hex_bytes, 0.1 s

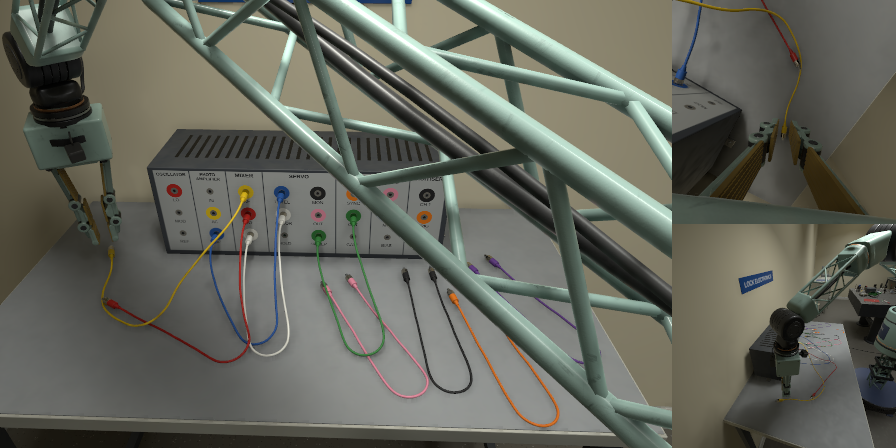R -460 535 794, 0 100 4, -93 1 -36, 22. Base. Camera 619, 0 55 84, 100 0 0

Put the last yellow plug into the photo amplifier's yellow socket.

7A67EF872800800800E01800800800
